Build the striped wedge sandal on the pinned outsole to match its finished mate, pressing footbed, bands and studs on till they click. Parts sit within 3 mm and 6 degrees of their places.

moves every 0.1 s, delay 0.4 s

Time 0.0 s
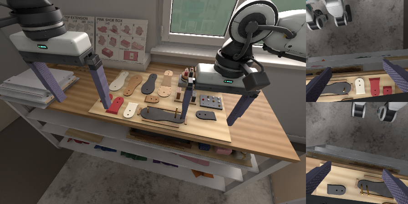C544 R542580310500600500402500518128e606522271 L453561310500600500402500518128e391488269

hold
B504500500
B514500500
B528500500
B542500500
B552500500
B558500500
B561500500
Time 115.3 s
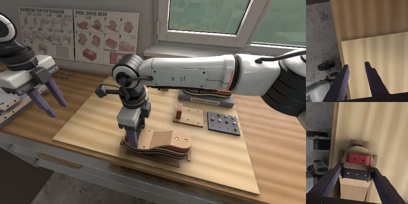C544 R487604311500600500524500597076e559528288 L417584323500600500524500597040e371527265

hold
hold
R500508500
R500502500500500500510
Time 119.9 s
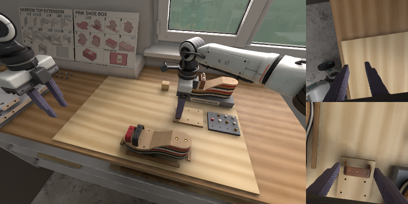C544 R531608346500600500524500597085e576534287 L417584323500600500524500597040e371526265

R500500500500500500460
R500500500500500500460
R500500500500500500460
R500500500500500500460
R500499500500500500490
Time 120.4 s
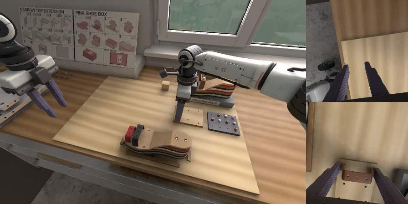C544 R531612346500600500524500597085e576536287 L417584323500600500524500597040e371527265

R500494500500500500490
R498488498500500500490
R489483489
R479481479e502484499
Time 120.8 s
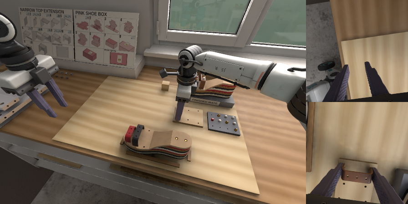C544 R531612346500600500524500597071e576536287 L417584323500600500524500597040e371527265

R472478471
R468477466
R466477464
R465478464
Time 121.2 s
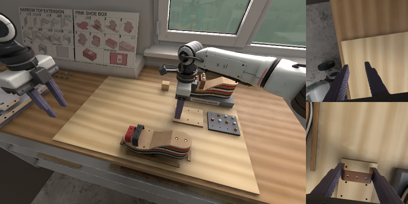C545 R528608344500600500524500597071e577534286 L417584323500600500524500597040e371526265

R464480463
R464485462
R466500464
R470514469
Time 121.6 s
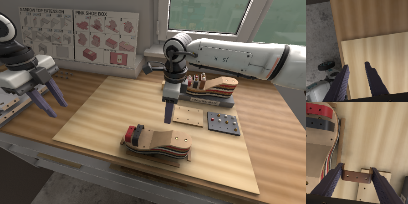C544 R515598330500600501524499597071e576526286 L417584323500600500524500597040e371526265

R481523480
R492523492
R498515498
hold
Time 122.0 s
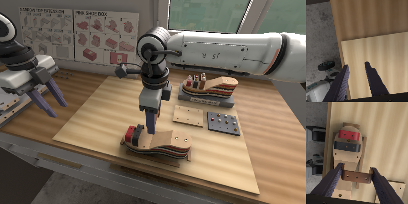C544 R500593314500600501524499597071e570522287 L417584323500600500524500597040e371526265

R500500500
R500500500
hold
hold
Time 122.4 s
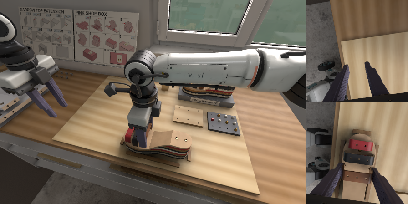C545 R495601308500600500524500597071e567526287 L417584323500600500524500597040e371526265

hold
R500502500
R500505501
R500506501
R500506500
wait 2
